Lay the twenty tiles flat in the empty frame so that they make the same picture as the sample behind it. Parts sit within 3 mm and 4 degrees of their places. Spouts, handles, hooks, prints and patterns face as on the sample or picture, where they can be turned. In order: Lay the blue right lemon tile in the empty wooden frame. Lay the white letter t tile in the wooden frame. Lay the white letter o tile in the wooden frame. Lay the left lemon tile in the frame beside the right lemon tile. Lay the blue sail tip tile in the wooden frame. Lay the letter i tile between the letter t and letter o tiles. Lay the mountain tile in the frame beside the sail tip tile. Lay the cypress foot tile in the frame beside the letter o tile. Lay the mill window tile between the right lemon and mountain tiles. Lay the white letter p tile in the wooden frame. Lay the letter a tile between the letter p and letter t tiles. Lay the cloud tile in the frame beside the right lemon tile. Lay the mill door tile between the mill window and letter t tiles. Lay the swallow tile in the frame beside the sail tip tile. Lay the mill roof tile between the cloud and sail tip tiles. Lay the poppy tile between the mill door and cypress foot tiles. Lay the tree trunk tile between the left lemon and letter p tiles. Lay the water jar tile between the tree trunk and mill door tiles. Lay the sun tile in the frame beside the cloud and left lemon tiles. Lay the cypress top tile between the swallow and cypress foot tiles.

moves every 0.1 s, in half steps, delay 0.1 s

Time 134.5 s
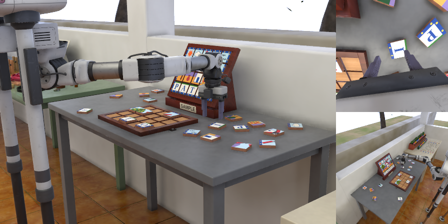C515 R547621676500600500581500441065e488557607

R513520491499498497500
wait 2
R500500500500500500500
hold
R500502500
R500510500
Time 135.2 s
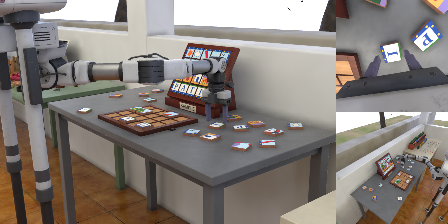C515 R549625674501600500582499442065e488559607

R500520500500502500500
R500522500
R500516500
R500508500
hold
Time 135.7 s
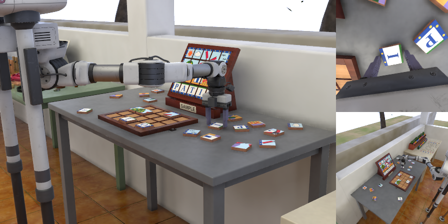C515 R549629674501600500581499442065e488561607

hold
R500500500500500500486
hold
hold
hold
hold
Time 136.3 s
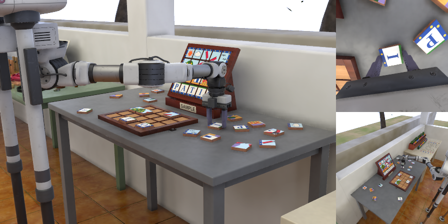C515 R549629674501600500581499442055e488561607

hold
R500500500500500500495
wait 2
R500476500
R494452498500496500500
R470438502500486500500
R440446504500474500500e490476463
R420462506500466500500
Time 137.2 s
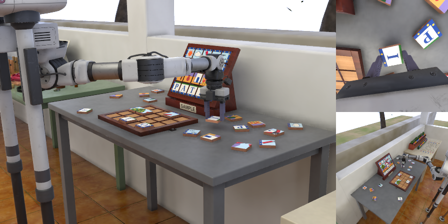C515 R545620675501600500585499447055e487557605

R413478506500462500500
R410488507499460502500
R407496507499460502500
R409502506501460503500
R409502506502460501500
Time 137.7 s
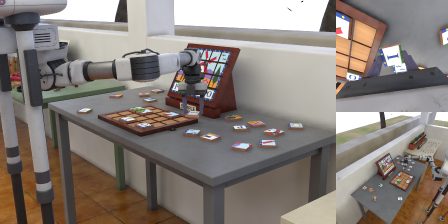C515 R521616676501600500598499481055e483554593

R410500507500460500500
R409498508500460500500
R409500508499460502500
R410500507499462502500
R410500507499462502500
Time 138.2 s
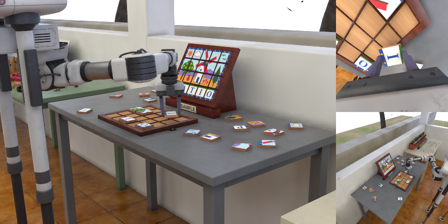C515 R500616677501600500599499513055e481553588

R410498507500460500500
R410500507500460500500
R410502507500462500500e503510499
R416508505501464503500e504512505
R423512505501466503500e505508510
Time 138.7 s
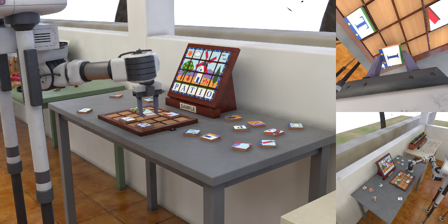C515 R477616679501600501589498546055e481553588

R440518504499474502500e507508512
R459520505500482500500
R480514501
hold
R500498500500500500500
